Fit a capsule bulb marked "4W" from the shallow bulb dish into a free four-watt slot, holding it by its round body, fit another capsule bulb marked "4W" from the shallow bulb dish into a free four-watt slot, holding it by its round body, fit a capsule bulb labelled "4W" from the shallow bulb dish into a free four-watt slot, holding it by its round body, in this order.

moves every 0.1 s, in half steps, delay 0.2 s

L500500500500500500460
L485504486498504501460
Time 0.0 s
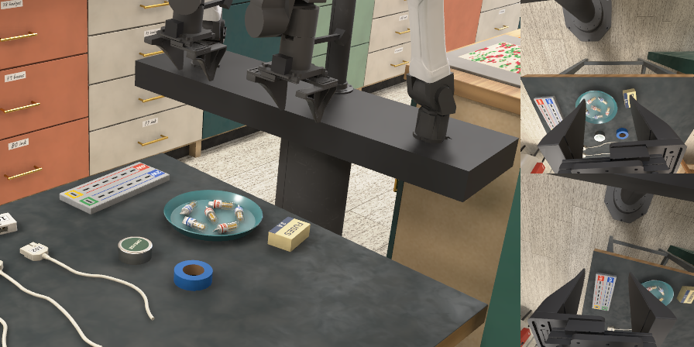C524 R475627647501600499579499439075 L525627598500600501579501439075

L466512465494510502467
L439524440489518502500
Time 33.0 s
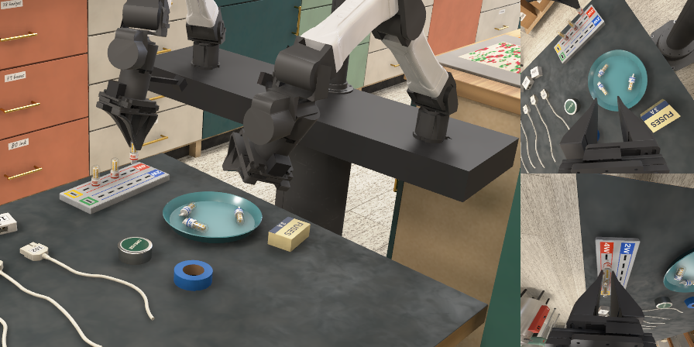C524 R447656618486595473573492432015 L495642568458586530587528540034

R493516505503496501500
hold
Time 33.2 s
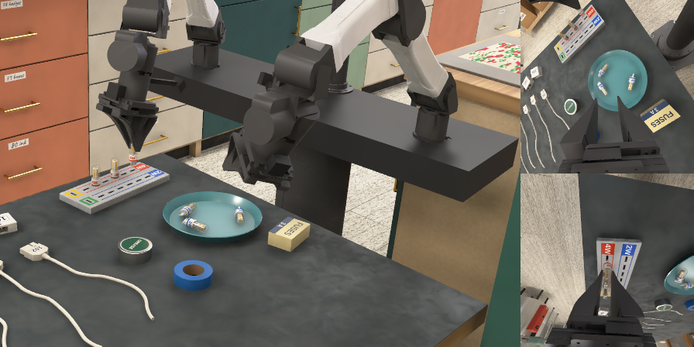C524 R447657618486595474574492433015 L495642568458586530587528540034

R496510501501498502500
hold
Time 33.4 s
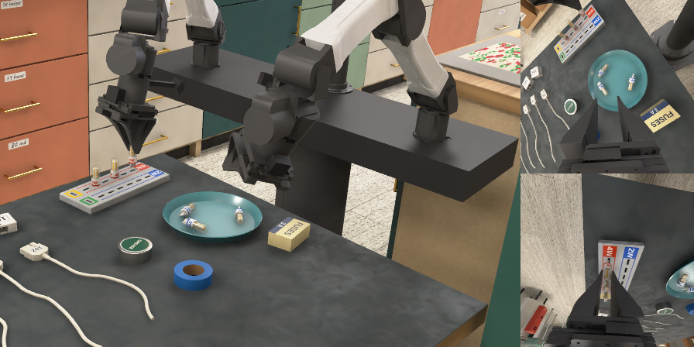C524 R447658618486596474575493434015 L495642568458586530587528540034

hold
R503514501500498500500
R509518499498496501500
R506520501
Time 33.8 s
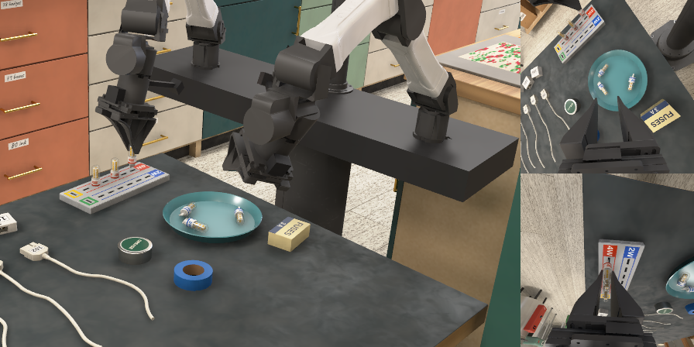C524 R447658618486596474575493434015 L495642568458586530587528540034

R507520503
R506516501
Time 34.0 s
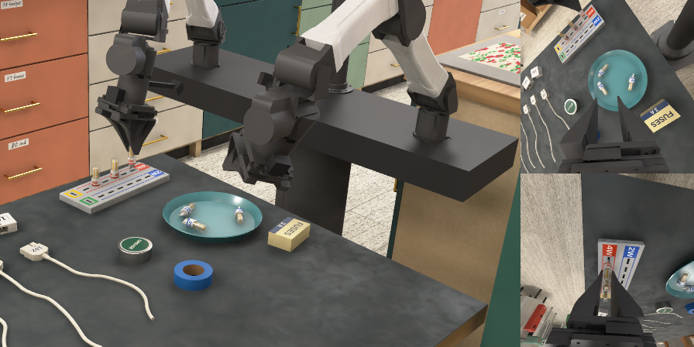C524 R447659618486595473575493435015 L495642568458586530587528540034

R506518501
R507524503
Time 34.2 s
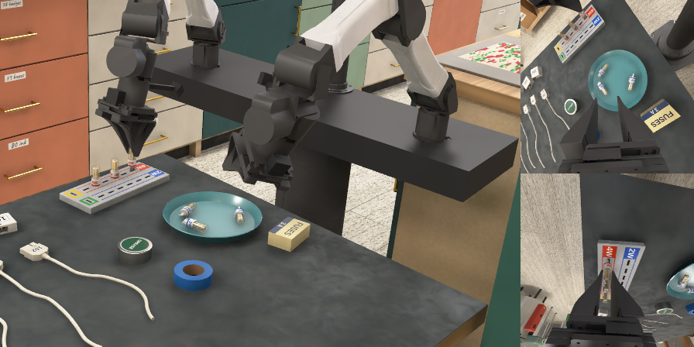C524 R447660618486595472575493435015 L495642568458586530587528540034

R506528505
R507534507504498499500
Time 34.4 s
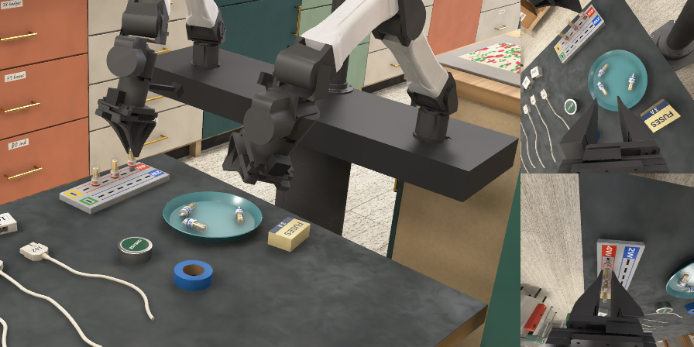C524 R447660617485595472575492435015 L495642567458586530587528540034

R507540510506498498500
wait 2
R499500503502498499500
R492466496499500498500
R495460493
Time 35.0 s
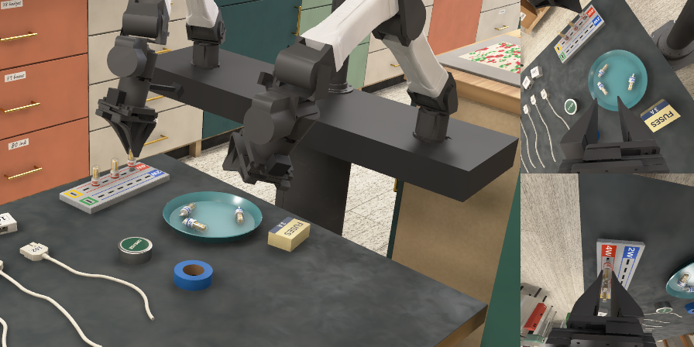C524 R447660617485595472575492435015 L495642567458586530587529540034

R495462489
hold
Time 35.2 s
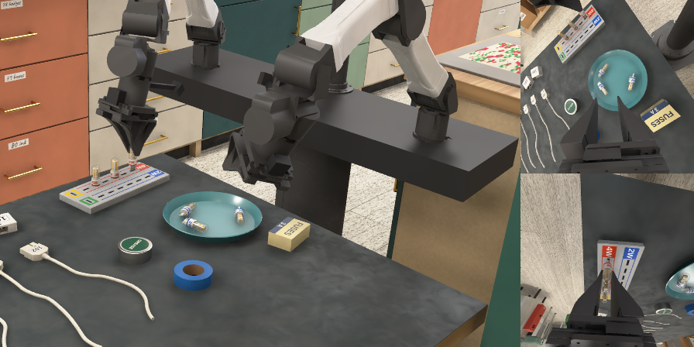C524 R447658618486596474575493435015 L495642567458586530587529540034

R494478487
hold
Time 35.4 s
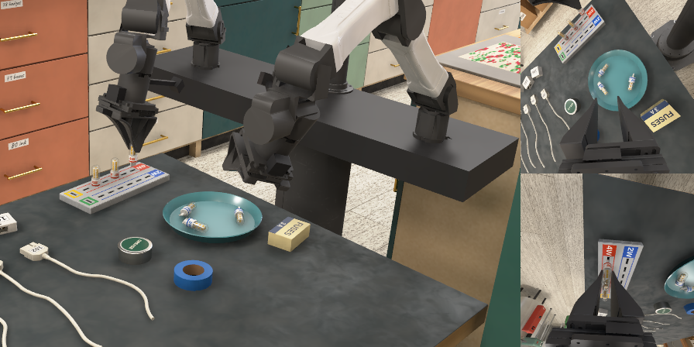C524 R447657618486596474575493435015 L495642567458586530587529540034

hold
R494496492497500499500
R497514495502500499500
R498520494
R498522494
R497518495502500499500
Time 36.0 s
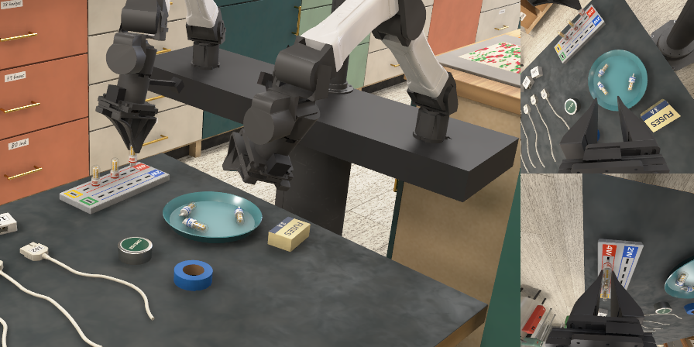C524 R447658618487596475575493435015 L495642567458586530587529540034

R497516495
R497512492
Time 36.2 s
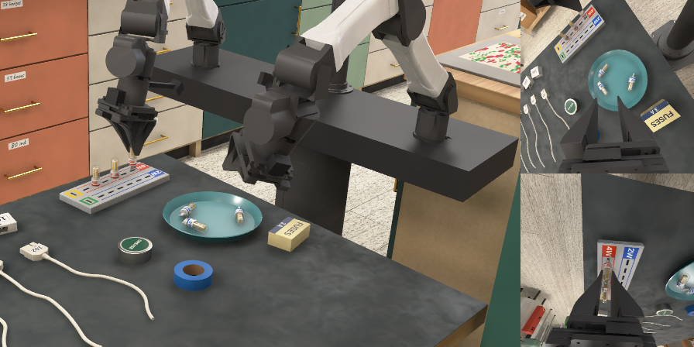C524 R447659618487596475575493434015 L495642567458586530587529540034

R497508492
R497510492
